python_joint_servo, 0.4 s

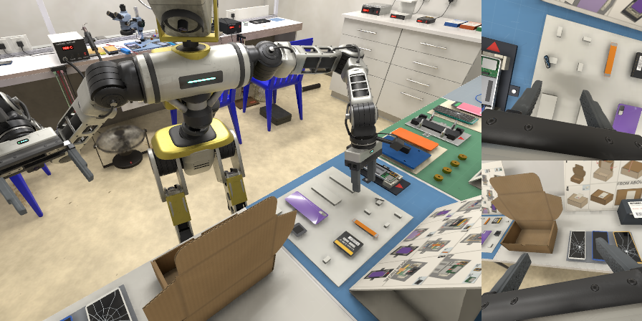R joints -30 35 74 143 -82 85 -20, 287 -357 250, 78 36 -52, 45 -89 5, 110. L joints 52 84 -65 120 -115 69 52, 395 385 71, 29 9 -95, 21 -98 -2, 65. Torso joints 372. Base. Camera 766 -195 609, -71 33 -62, 42 91 0
right.servo_j([-0.526, 0.607, 1.284, 2.497, -1.435, 1.475, -0.352])
right.gripper.move(0.110)
left.servo_j([0.901, 1.473, -1.143, 2.095, -2.007, 1.211, 0.906])
left.gripper.move(0.065)
torso.move(0.372)
base.move(0.000, 0.000, 0.000)

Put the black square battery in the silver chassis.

right.servo_j([-0.525, 0.609, 1.284, 2.496, -1.433, 1.475, -0.350])
left.servo_j([1.049, 1.117, -1.184, 1.903, -2.008, 1.418, 0.985])
